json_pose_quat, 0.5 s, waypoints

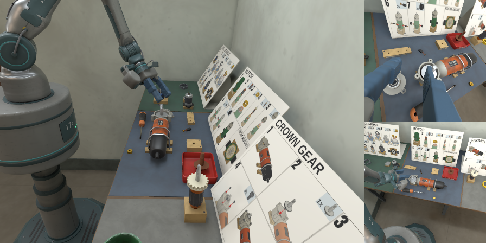R 540 74 122, 55 -44 -71, -58 -82 5, 53. Base. Camera 586 -845 513, 6 87 -48, 100 -4 4
{"arm": {"position": [0.540, 0.074, 0.122], "rotation": [0.139, 0.884, -0.270, 0.355], "gripper": 0.053}, "base": [0.000, 0.000, 0.000]}

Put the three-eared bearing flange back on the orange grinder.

{"arm": {"position": [0.543, 0.142, 0.074], "rotation": [0.155, 0.895, -0.221, 0.354]}}
